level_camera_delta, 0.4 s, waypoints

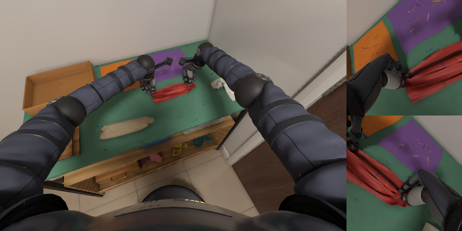R 81 601 581, 4 96 -28, -45 27 85, 0, tips 14 39 124, 22 52 126, 4 57 123, -13 49 122, -28 50 109. L -101 601 525, 16 96 -23, 37 -27 -89, 0, tips 10 -46 122, 20 -53 126, 4 -59 123, -12 -51 122, -28 -53 109. Base. Head 0 58. Camera 1404, 0 85 53, 100 0 0

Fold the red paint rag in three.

R500500500502500501526t501486500i499516499m500510502r500518500l500516500 L500500500500500500527t506521502i501486499m500492502r500483500l500485500 B500500500 E501500
